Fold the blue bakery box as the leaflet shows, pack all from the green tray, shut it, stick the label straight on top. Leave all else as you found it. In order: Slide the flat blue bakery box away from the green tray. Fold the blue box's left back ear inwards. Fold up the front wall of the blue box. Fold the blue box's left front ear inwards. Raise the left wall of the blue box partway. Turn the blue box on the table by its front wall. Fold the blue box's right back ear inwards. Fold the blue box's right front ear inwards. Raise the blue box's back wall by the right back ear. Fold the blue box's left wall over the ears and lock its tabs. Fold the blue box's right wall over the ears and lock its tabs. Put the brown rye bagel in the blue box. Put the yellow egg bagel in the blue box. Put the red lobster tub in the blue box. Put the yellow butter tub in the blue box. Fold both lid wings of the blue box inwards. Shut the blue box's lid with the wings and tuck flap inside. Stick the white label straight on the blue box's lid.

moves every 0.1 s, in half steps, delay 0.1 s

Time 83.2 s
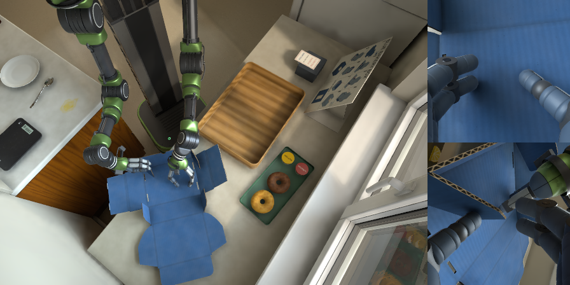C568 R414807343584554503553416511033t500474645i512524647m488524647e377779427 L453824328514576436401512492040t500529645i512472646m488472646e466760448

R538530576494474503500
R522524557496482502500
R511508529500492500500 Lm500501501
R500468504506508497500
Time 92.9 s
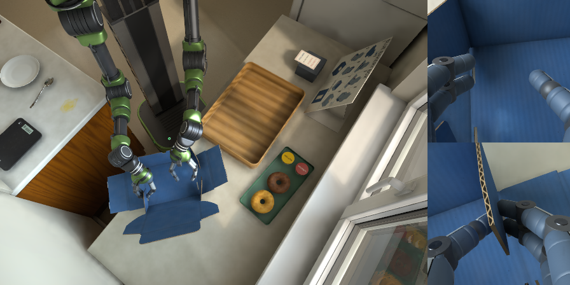C568 R413816313498584446400500504000t500494644i512506645m488510648e380780428 L459808333513572432401512493052t500538646i512469646m488468647e468768459

L603428557470510499500t500497500i500499500m500499500
L615446556470512499500
L623460557470514499500i500495500
L629470557470516497500t500501500i500497500
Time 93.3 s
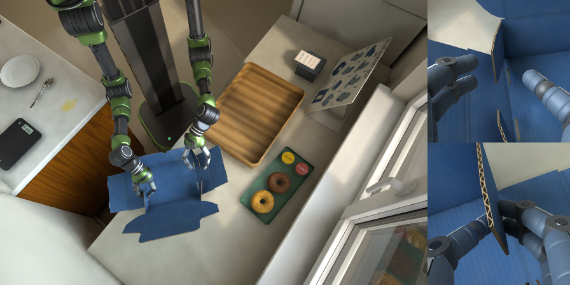C568 R413816313498584446400500504000t500493644i512506645m488509648e380780428 L475795341509559420401511497045t500533646i512471646m488470647e474774471

L631474556472516497500
L627486555475520493500
L619502556479524488500
L603526555484528482500
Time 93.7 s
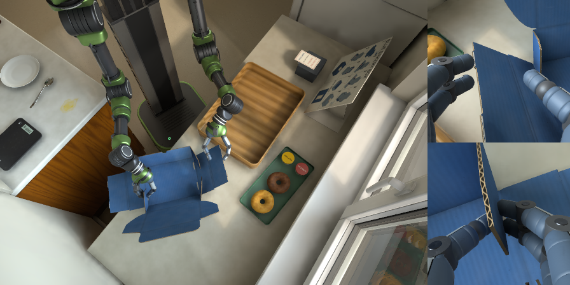C568 R413816313498584446400500504000t500493644i512506645m488509648e380780428 L496790350501546411401513505048t500534646i512468646m488468647e480776478

L580544548490532477500
Rt500517492i500489496m500475486 L527564533497532474500
L480574516503528472500
L463558506504518480500
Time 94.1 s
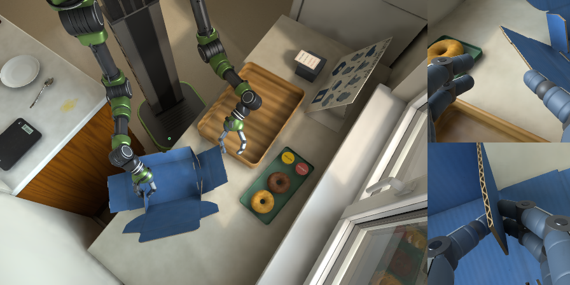C568 R413816313498584446400500504000t500493644i512506645m488509648e380780428 L510796358491540409405525520048t500534646i512468646m488468647e486775479

hold
hold
hold
hold
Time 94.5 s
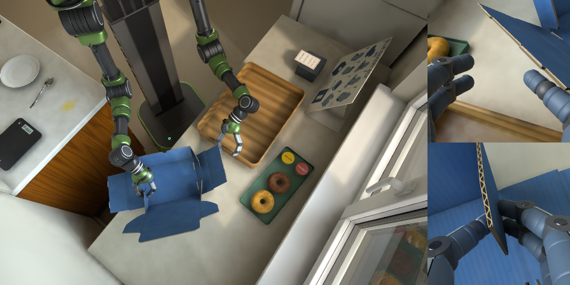C568 R413816313498584446400500504000t500493644i512506645m488509648e380780428 L505804358487542410410532528048t500534646i512468646m488468647e485775478

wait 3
L498498500
Rm500475485
hold
hold
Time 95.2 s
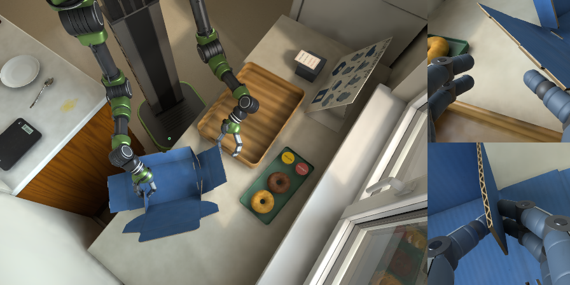C568 R413817313498584446400500504000t500493644i512506645m488509648e380780428 L505804358487542410410532528048t500534646i512468646m488468647e485775478

R503508508502504500500 L476484496503496512500t500501500i500499500m500499500
R505510511502506500500 L453470489505490527500i500498500m500498500
R509512515502508500500 L433460485508484539500
R508512517502510498500 L427458485510482541500t500501500m500498500
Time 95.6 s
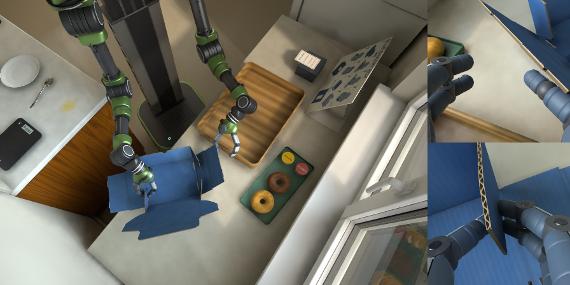C568 R414817314496584446400500506000t500493645i512506645m488509648e380780429 L501801357486543411406524526050t500534646i512467646m488467647e484775478

R514518518502516498500 L427458485510482537500t500501500
R520524516504520498500 L429460483511486531500
R524534517504522500500 L439468484510490519500t500501500
R525540515504522500500 L453476485509494509500
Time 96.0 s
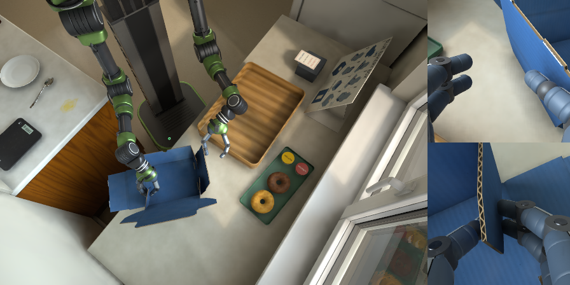C568 R416819316492584447401500515000t500492645i512506645m488507647e381780431 L489795354486546412402503517051t500535646i512466646m488466647e481776479

R519546514502516500500 L473486491506496503500t500501500
R511546511 L483492492504498500500t500501500
Rm500480489 L478494476506498501500
R500524504 L466490454508496499500t500501500
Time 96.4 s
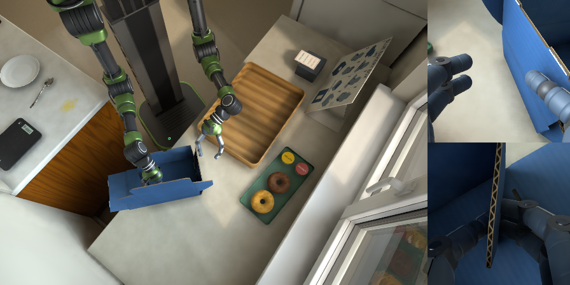C568 R419824317487584447403500523000t500492645i512508646m488504645e381780432 L484792352487549414401500515052t500535645i512466646m488466647e479776478

Ri500485494m500482490 L454490439514490499500
L444492434516486498500
Rt500521488i500484493m500485493 L440500436521480496500
L442506440522474496500
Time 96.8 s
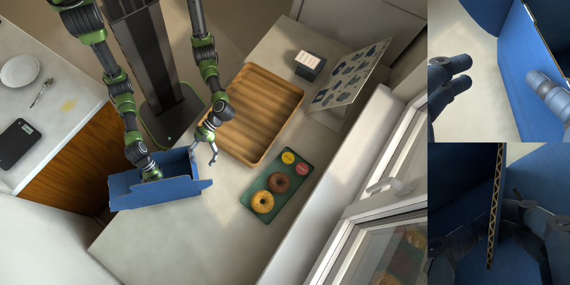C568 R419824317487584447403500524000t500492645i512508646m488504645e381780433 L477791343492555417400500510052t500536645i512466646m488466647e478773471

L445520444525470494500
L451532451525470492500
L462548460523472490500t500503500
L473560467519474490500
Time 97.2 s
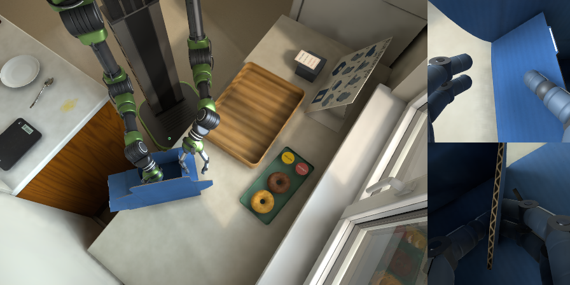C568 R419824317487584447403500524000t500493645i512509646m488505646e381780432 L469795334506566425400503494050t500533645i512466646m488466647e474769463

L484568478517480490500t500504501
L491566485515484489500t500504501
L497552494t500505501
R500520504
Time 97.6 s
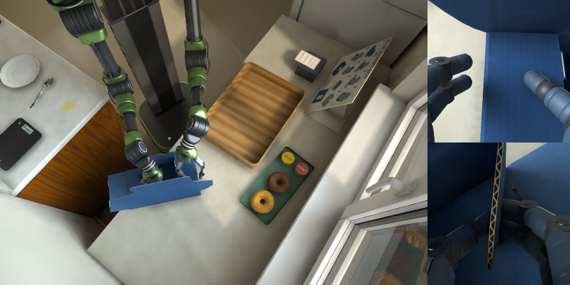C568 R419824317487584447403500524000t500492645i512508646m488505646e381780432 L466803331518572433402509483051t500534645i512466646m488466647e470766457

hold
Lt500506501
L502516500t500506502
hold
L502502498t500506502
L505476494t500506501
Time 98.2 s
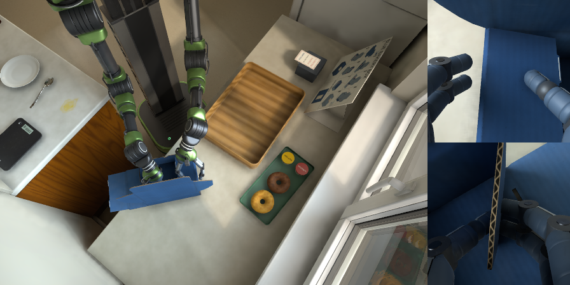C568 R419824317487584447403500524000t500493645i512508646m488505646e381780432 L466805330519572434402509482051t500534645i512466646m488466647e470766456

L505464492t500506501
L505466492
L504496498t500501500
L502530500
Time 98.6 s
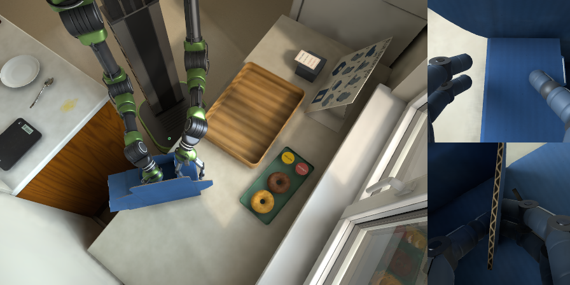C568 R419824317487584447403500524000t500493645i512508646m488505646e381780432 L467801329520573434402510482057t500540647i512466646m488466647e470765455

L500544500t500499499
L502538500t500497499
hold
L502514502t500497500
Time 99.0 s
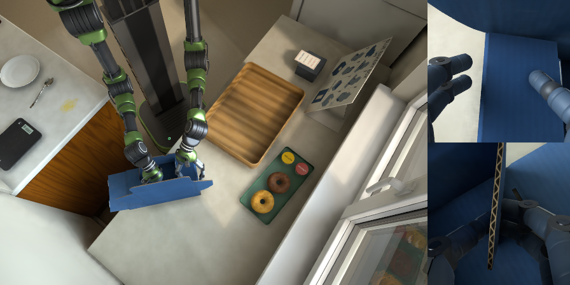C568 R419824317487584447403500524000t500493645i512508646m488505646e381780432 L466805329519573434402510482056t500539646i512466646m488466647e470765455

L502508502t500496500
Lt500496500
L504514500502498498500t500495500
L507548493511496495500
L512580483519494494500t500495500i500501500m500502500
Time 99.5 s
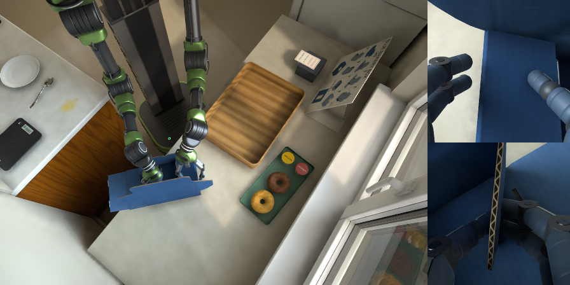C568 R419824317487584447403500523000t500493645i512508646m488505646e381780432 L466806329520573434402510482054t500538646i512466646m488466647e470765455

L516588484521494494500i500503500m500504500
L515572487517496496500t500492498i500507499m500508499
L513548495t500496499i500505500m500505499
L514536501506498499500
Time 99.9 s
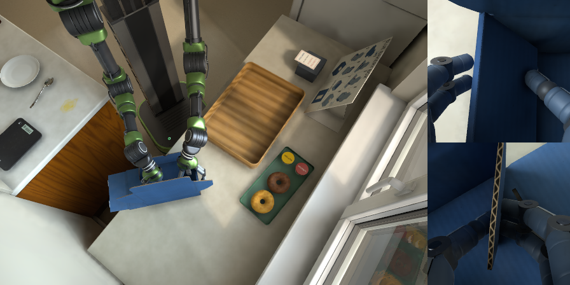C568 R419824317487584447403500524000t500492645i512508646m488505646e381780432 L468817326523578441403514480048t500534645i512469646m488469646e470760448

L516532506
L514530505506498499500
L514530505
hold
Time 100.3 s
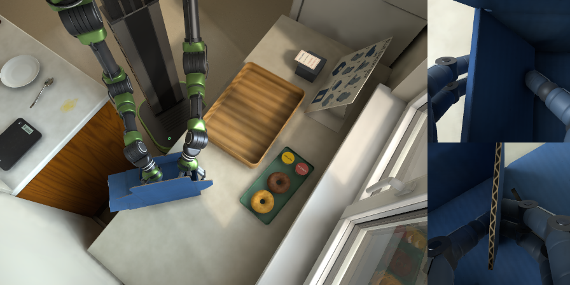C568 R419824317488584447403501523000t500492645i512508646m488505646e381780432 L468818326522579442403513480045t500534644i512472646m488472646e470758446

L514530505504498498500
L514530505
L514530505504500500500
hold
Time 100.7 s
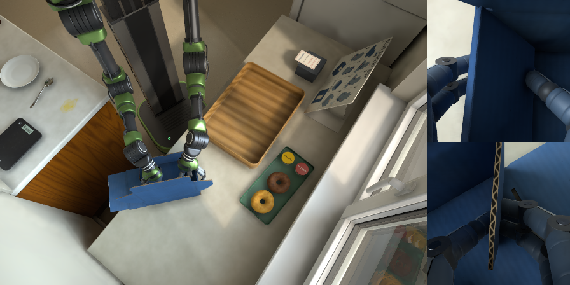C568 R419824317488584447403501523000t500492645i512508646m488505646e381780432 L468819326521579443403511480046t500535644i512472646m488472646e470758446

L514528505504500500500
L514528505504498500500
L514528505504498504500
L516526506501498508500
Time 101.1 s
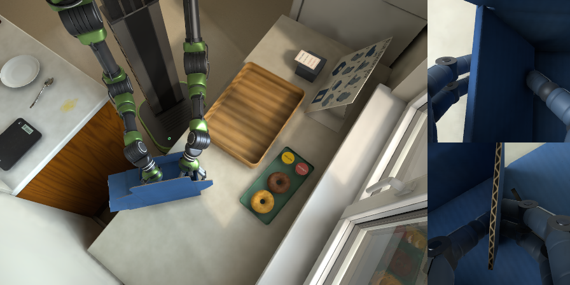C568 R419824317488584447403501523000t500492645i512508646m488505646e381780432 L468819326518580443402508480046t500535644i512472646m488472646e471758446

L517526508500500516500
L519526508497500526500
L521524508497500532500
L521522506494500536500
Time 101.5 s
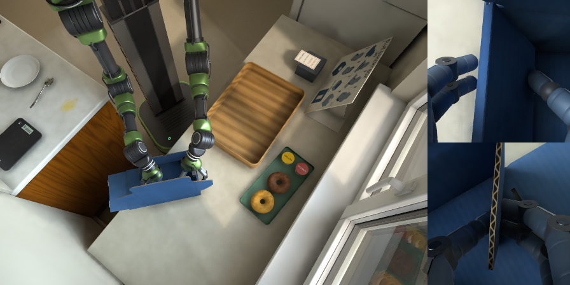C568 R419824317488584447403500523000t500493645i512508646m488505646e381780432 L469820326510580441402498480048t500537644i512472646m488472646e473758446

L521520506494500538500
L521516506494498538500
L519512506494498538500t500489499
R500520504504500500500 L519510506492498535500t500487499i500501500m500501500
